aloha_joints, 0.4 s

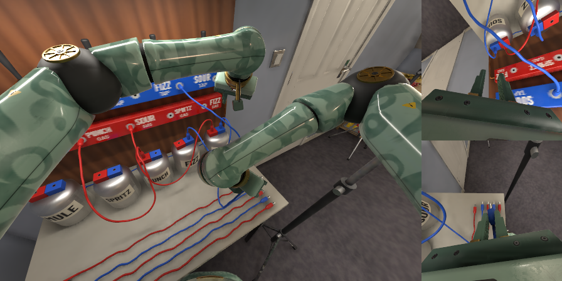R joints 106 11 -115 122 132 -134 28, 364 -145 218, 28 -60 -75, -79 -59 18, 14. L joints 110 -5 -94 65 103 -97 86, 588 -78 371, 55 0 -84, 23 96 15, 27. Torso joints 374. Base. Camera 136 -2 615, 72 -1 -69, -2 -100 0
[1.921, -0.091, -1.636, 1.143, 1.805, -1.692, 1.506, 0.25, 1.849, 0.194, -2.014, 2.121, 2.306, -2.340, 0.491, 0.13, 0.374, 0.000, 0.000, 0.000]

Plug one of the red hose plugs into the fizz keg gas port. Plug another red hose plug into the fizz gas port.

[1.983, 0.062, -1.613, 1.301, 2.259, -1.955, 1.587, 0.25, 1.845, 0.174, -2.031, 2.120, 2.310, -2.332, 0.511, 0.00, 0.374, 0.000, 0.000, 0.000]
